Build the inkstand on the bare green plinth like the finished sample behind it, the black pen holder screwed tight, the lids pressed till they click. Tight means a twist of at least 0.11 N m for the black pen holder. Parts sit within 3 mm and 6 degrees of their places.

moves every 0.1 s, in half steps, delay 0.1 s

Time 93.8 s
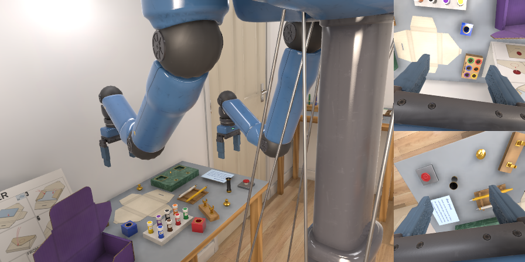C517 R527625562500600500430500428094e558590492 L425606513500600500430500428094e462566445

hold
B501497503
B502489512
B505478523
B508467534
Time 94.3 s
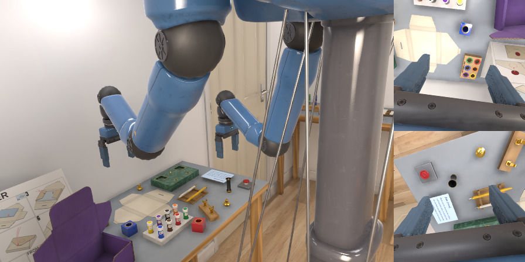C517 R524625563500600500432500427094e558590494 L423606512500600500432500427094e463566446

B511458543
B513450552
B514445558
B515442562
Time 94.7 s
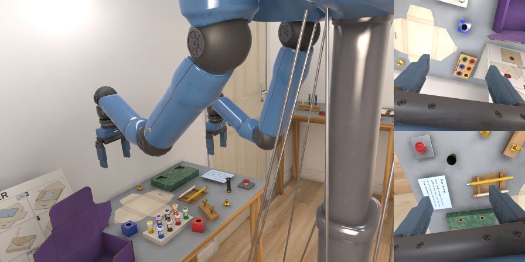C517 R513625577500600500443500418094e556590510 L420606512500600500443500418094e468566450

B516441563
B516441563
B516443561
B514447557
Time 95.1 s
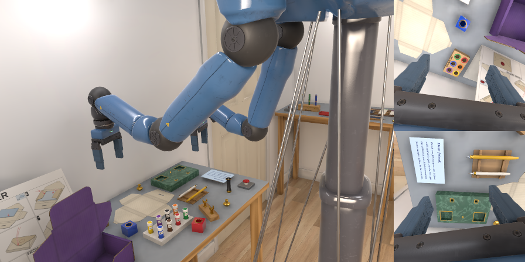C517 R491625593500600500463500407094e546590540 L415606509500600500463500407094e476566461

B512453550
B510461541
B508470532
B505480522
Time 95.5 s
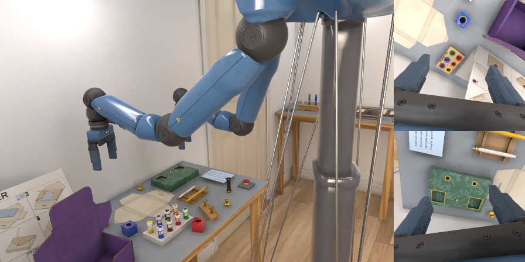C517 R477626601500600500474500403094e539590553 L412606509500600500474500403094e478566466

B502491511
hold
hold
L502498496
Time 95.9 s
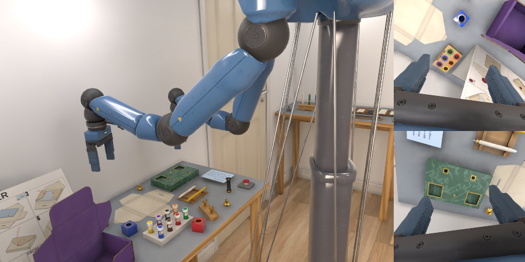C517 R474626601500600500477500403094e536590557 L411606507500600500477500403094e479566468

hold
hold
hold
hold
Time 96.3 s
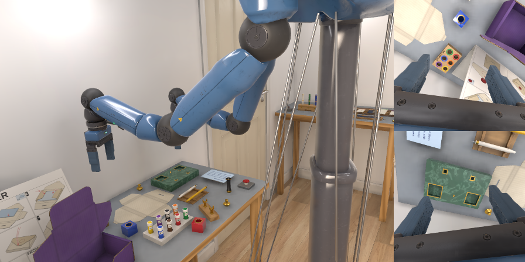C517 R474626601500600500477500403094e536590557 L411606507500600500477500403094e479566468

hold
hold
L509498486499496506500
L520500470500490513500
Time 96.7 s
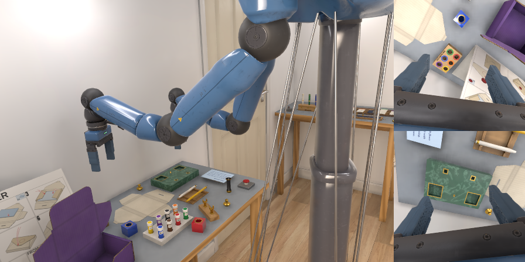C517 R474626601500600500477500403094e536590557 L411606506499600500477500403094e479566468

L533500448500480520500
L544498429502474529500
L552498419502472533500
L553498420503472530500
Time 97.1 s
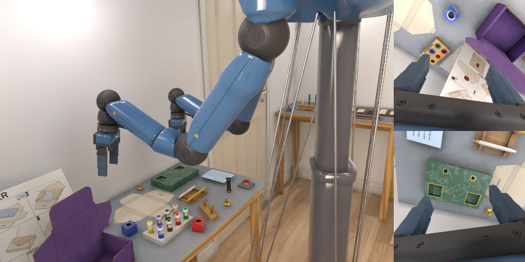C517 R474626601500600500477500403094e536590557 L419606494481598499493498400094e491579460

L538498441502478523500
L522500463502486516500
L510500483
hold
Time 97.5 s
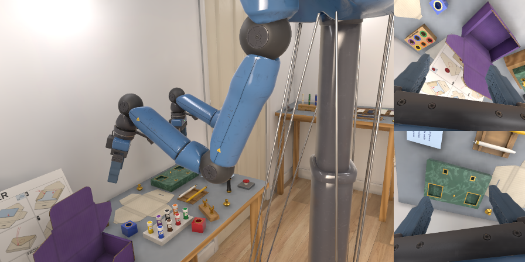C517 R474625601500600500477500403094e536590557 L427605482466594498508501400094e507589451

hold
hold
R506504481500500500472
R509510458500502500500
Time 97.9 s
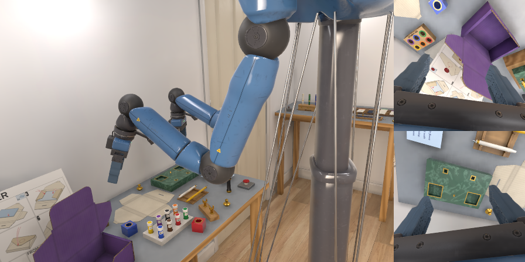C517 R474626601500600500477500403094e536590557 L427605482466594497508500400094e508589450

R512518426
R516526398500504500500
R522530383500504500500
R524530379500504500500
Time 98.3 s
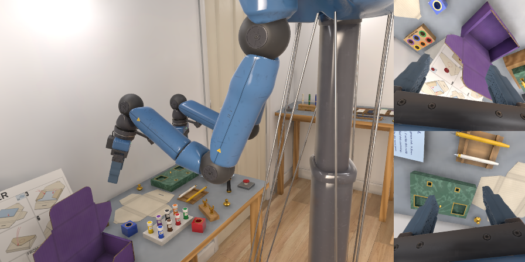C517 R477631582500600500475500403067e544593549 L427605482466594497508500400094e508589450

R526530378 L500500500
R526530378498502501500
R526530378498504501500
R525530376497504500500
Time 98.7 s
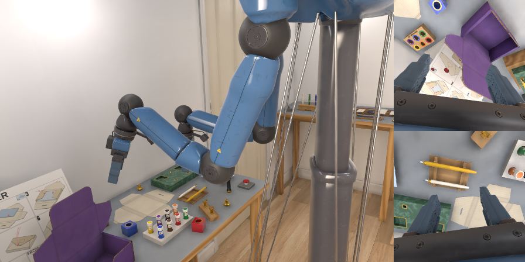C517 R483638552500600501472501404066e561596540 L427605482466594497508500400094e508589451

R522530376497504500500
R520530377
R519532376498502501500
R516534378498504501500
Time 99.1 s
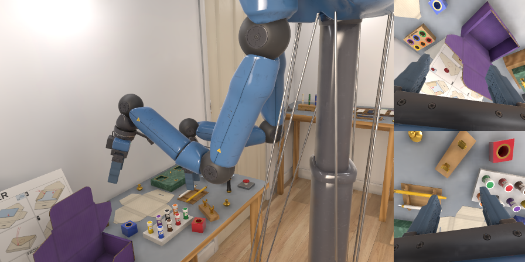C517 R488645524500600501470501405066e566595540 L427605482466594497508500400094e508589451

R514544385497504500500
R510554400
R505552436497502500500
R502542473
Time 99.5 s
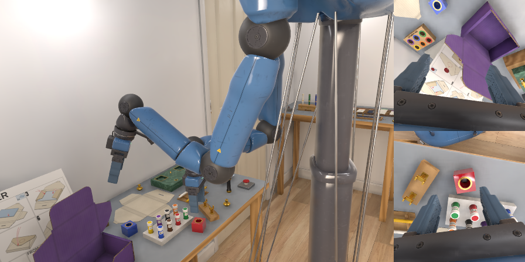C517 R491655505500600501468501405066e563596540 L427605482466594497508500400094e508589451

R500522490
R500506497
hold
hold
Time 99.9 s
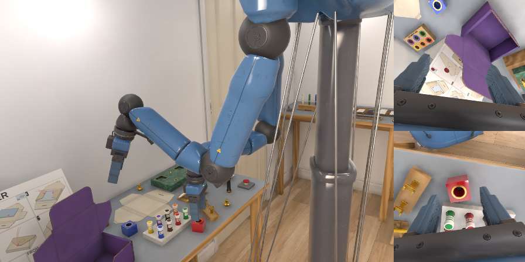C517 R491659503500600500468500405066e562596540 L427605482466594497508500400094e508589451

R497512502
R495528504500498500500
R497538502
R498542501
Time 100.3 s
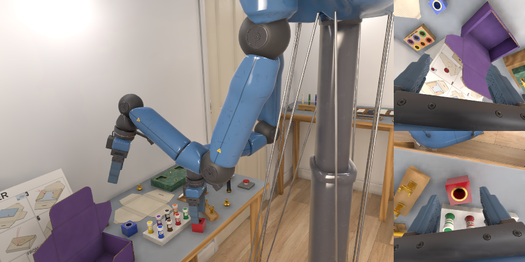C517 R490664503500600500469500405066e561596539 L427605482466594497508500400094e508589450

R500538500
R500530500
R500516500
hold
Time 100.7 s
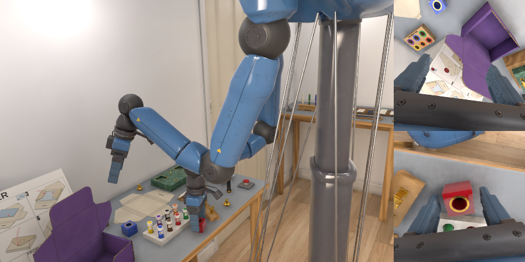C517 R490671503500600500469500405066e560596539 L427605482466594497508500400094e508589450

hold
R500500500500500500464
hold
hold
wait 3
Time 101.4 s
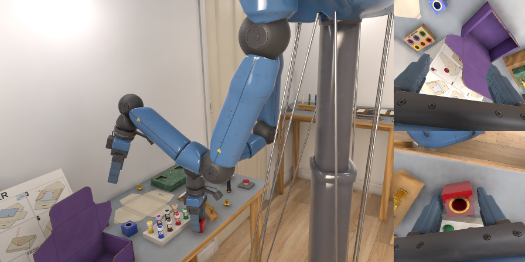C517 R490671503500600500469500405051e560596539 L427605482466594497508500400094e508589450

hold
hold
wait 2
R500482500
R501462502
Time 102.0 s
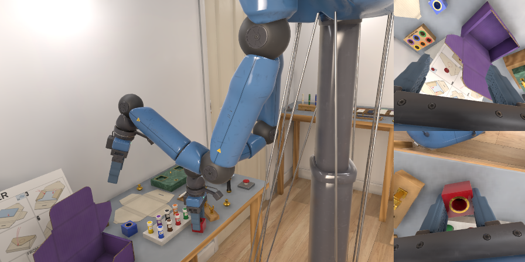C517 R490670503500600500469500405041e560596539 L427605482466594497508500400094e508589450

R504446505
R508438511500502500500
R518434527502504499500
R529436546502506499500
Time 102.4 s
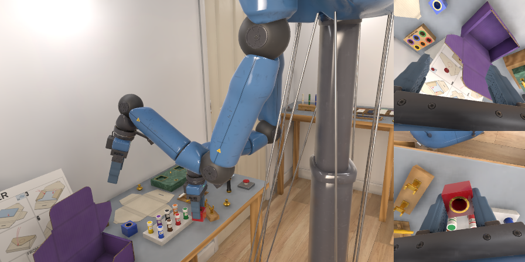C517 R492656506500600500467500405041e565596541 L427605482466594498508500400094e508589450

R538450574500510500500
R537464600500512500500
R519476616502514499500
R494488619502512499500
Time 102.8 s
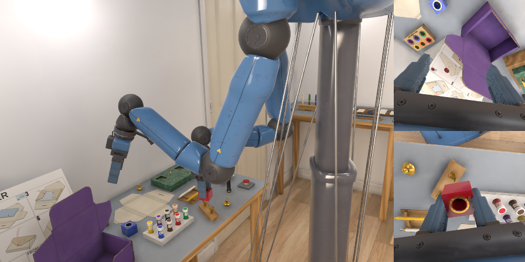C517 R499648524500600499461499408041e575595543 L427605482466594498508500400094e508589450

R472498619502510499500
R454506615503510500500
R443510610503508500500
R437512610503508500500
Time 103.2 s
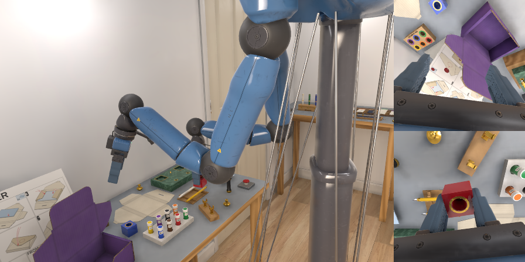C517 R492648549500600499453499412041e572595538 L427605482466594498508500400094e508589450

R440512613503508500500
R444512615501506502500
R449512616501506502500
R455510616503508500500
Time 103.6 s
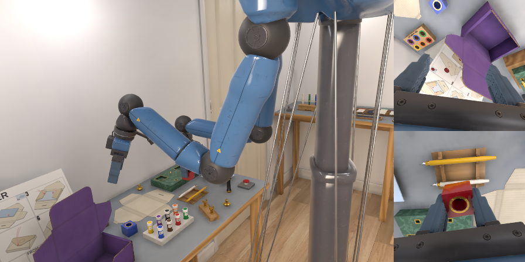C517 R479651574500600499449499414041e555595542 L427605482466594498508500400094e508589450

R460510620503508500500
R466510621501508502500
R472508623501508502500
R478508624503508500500
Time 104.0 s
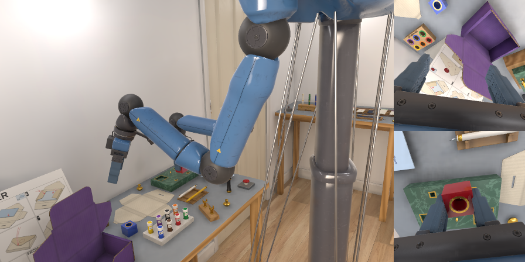C517 R471653600500600499443499418041e540592554 L427605482466594498508500400094e508589450

R482512619502508499500
R483516608500508500500
R489520576501506502500
R496522541
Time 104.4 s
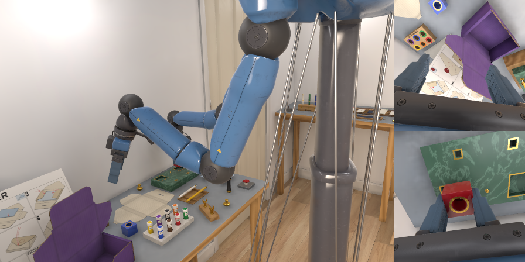C517 R468658625500600499438499422041e525581573 L427605483466594497508500400094e508589450

R498514517
hold
hold
hold
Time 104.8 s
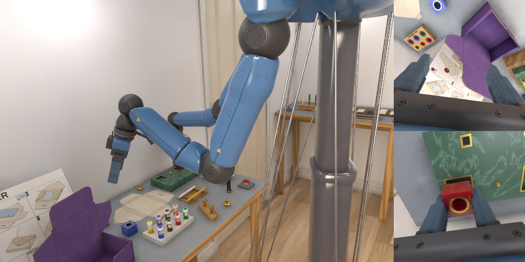C517 R467659627500600500438500422041e524579575 L427605482466594497508500400094e508589450

R499508498
R499516496
R500518497
R500518500
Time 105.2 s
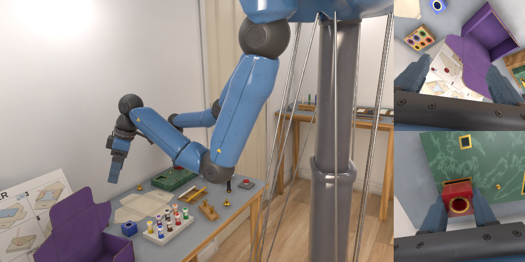C517 R467663627500600500438500422041e523579575 L427605482466594497508500400094e508589450

R500514500
R500510500
R500506500
hold
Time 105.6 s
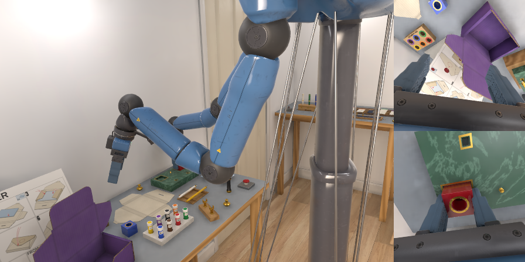C517 R467665627500600500438500422041e522578576 L427605482466594497508500400094e508589450

hold
R502500499500500500513
hold
hold
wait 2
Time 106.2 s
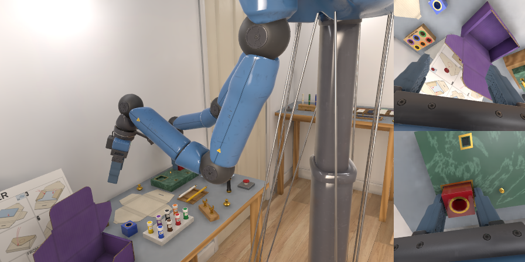C517 R467665627500600500438500422054e522578576 L427605482466594497508500400094e508589450

hold
R500496500
R500480500
R500464497500498500500
R508456477500492500500
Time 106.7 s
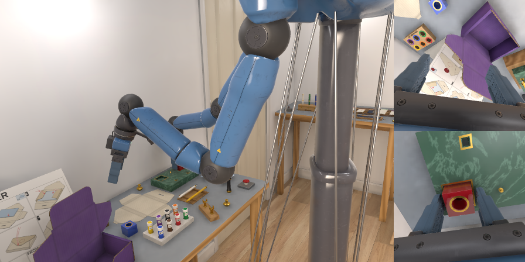C517 R467664627500600500438500422054e523579576 L427605482466594497508500400094e508589450

R517458450500484500474
R531472414500472500500
R540486387500464500500
R545494374500460500500
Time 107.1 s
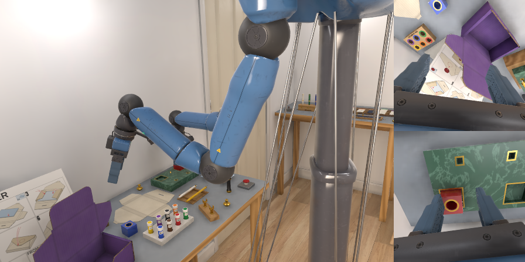C517 R472655613499600500451500413042e536590560 L427605482466594497508500400094e508589451

R547498372499460498500
R544500372499462498500
R542500373499464498500
R544500372499466498500
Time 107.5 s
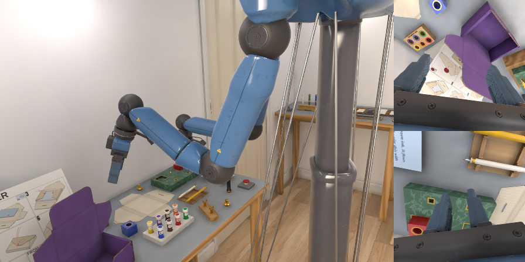C517 R481654589500600501476501403028e549594547 L427605482466594497508500400094e508589450

R544498372500466500500
R544498372498466501500
R544498372497466500500
R544496372499464498500
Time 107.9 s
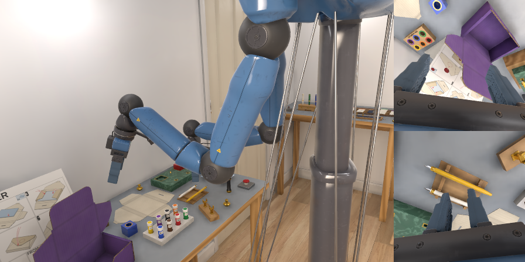C517 R490654561500600501501501400028e567595538 L427605482466594497508500400094e508589451

R542496373499462498500
R540500377497464500500
R538506387497468500500
R529516418497476500500
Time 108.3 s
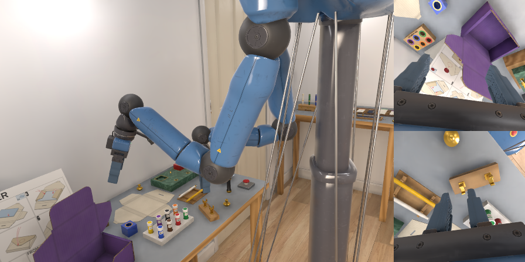C517 R500653533500600501528501404028e579594541 L427605482466594497508500400094e508589451

R517522452497486500500
R507516480
hold
hold
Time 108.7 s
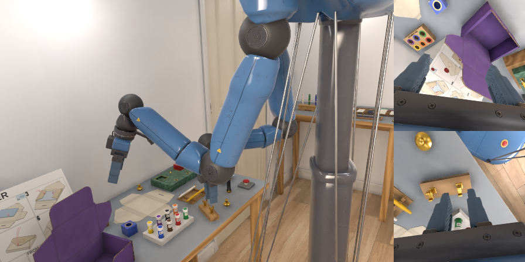C517 R504656521500600500540500408028e580594545 L427605482466594497508500400094e508589451

hold
R499512498
R497526500
R497536500
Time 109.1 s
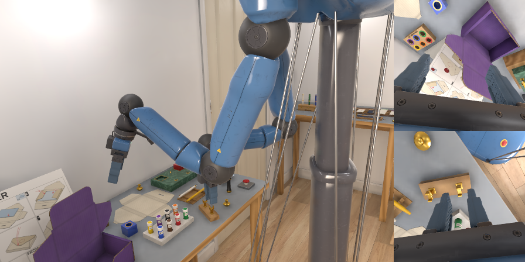C517 R504657521500600500539500408028e580594545 L427605482466594497508500400094e508589450

R497542500
R499538498
R500528500
R500514500
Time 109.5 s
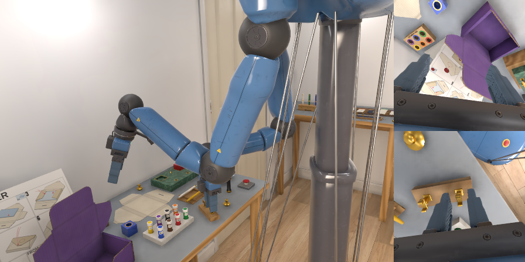C517 R503666521500600500539500408028e578594545 L427605482466594497508500400094e508589450

R500504500
hold
R502500499500500500472
hold
hold
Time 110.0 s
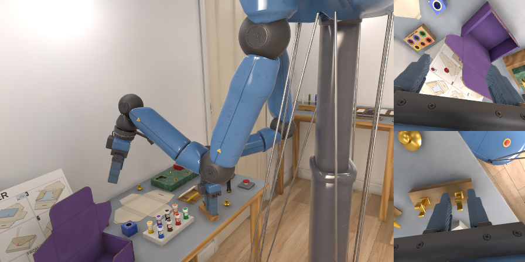C517 R503668521500600500539500408026e578594545 L427605482466594497508500400094e508589450

hold
hold
hold
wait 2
R501482502
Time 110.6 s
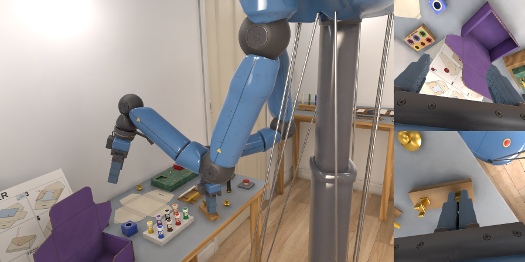C517 R503668521500600500539500408007e578594545 L427605482466594497508500400094e508589450

R500466503500502500500
R495454514500510500500
R491446532500522500500
R483442558500538500500
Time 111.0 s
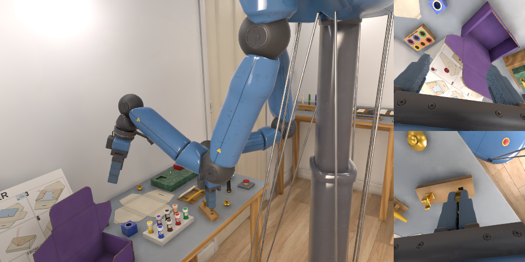C517 R503660523500600500534500406007e580594544 L427605482466594498508500400094e508589450

R474442579502552499500
R465458596502556499500
R458480607502556499500
R453498610502550499500
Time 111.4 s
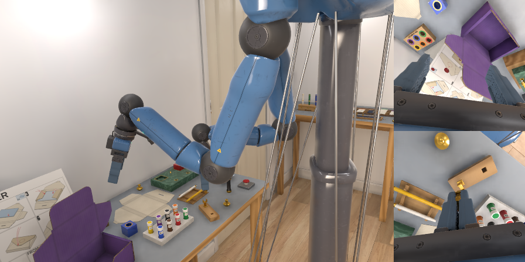C517 R497650539500600499502499400007e577594540 L427605482466594498508500400094e508589450

R446504611502544499500
R440508607502540499500
R436510605503536500500
R432512603503532500500
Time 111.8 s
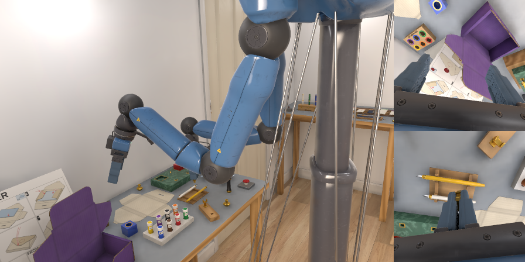C517 R486650563501600499467499406007e562596540 L427605482466594498508500400094e508589450

R430512600503530500500
R432516593503528500500
R440522583501526502500
R458526557501518502500
